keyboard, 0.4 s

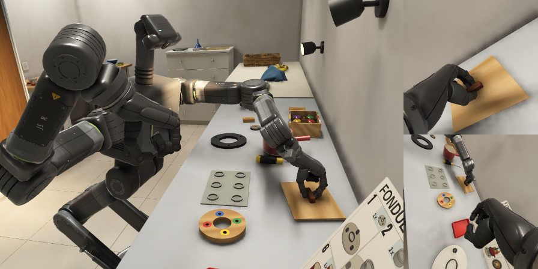R -92 234 495, 0 100 0, 85 0 53, 1, tips 18 34 107, 19 59 108, 7 43 74, -10 40 66, -22 39 60. L 297 510 795, -1 100 0, -100 -1 5, 12, tips 15 -34 124, 24 -61 125, 6 -61 125, -10 -40 65, -22 -39 58. Base. Camera 1316, -2 35 93, 100 5 0

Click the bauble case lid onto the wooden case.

L> d1 r20 s1 x12 thumb 1 -4 -1 index 0 2 -1 middle 0 2 -1 ring 0 0 -3 little 1 -1 -2
